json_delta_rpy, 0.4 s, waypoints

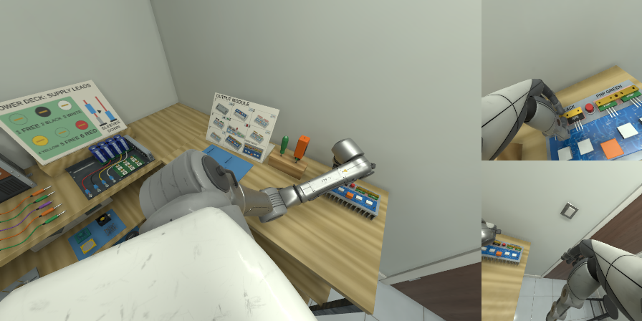R 560 -47 405, 0 0 -100, 100 0 0, 104, tips 9 -10 133, 25 112 135, 7 113 135, -11 113 131. L 723 287 66, -1 -20 -98, -85 -52 12, 0, tips 18 -41 122, 20 -63 123, 7 -49 67, -11 -47 60. Base. Head 63 45. Camera 94 73 659, 32 63 -70, 89 -46 0

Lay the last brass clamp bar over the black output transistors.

{"right": {"position": {"x": 0.0, "y": -0.1, "z": 0.0}}, "left": {"position": {"x": -0.5, "y": -0.5, "z": -5.3}, "rotation": {"roll": 0.1, "pitch": -0.1, "yaw": 0.0}, "thumb": {"thumb_x": -1.0, "thumb_y": -8.9, "thumb_z": -3.8}, "index": {"index_x": 0.9, "index_y": 7.5, "index_z": -4.3}, "middle": {"middle_x": 0.0, "middle_y": 0.8, "middle_z": 0.6}, "ring": {"ring_x": 0.0, "ring_y": 0.2, "ring_z": -0.1}}}
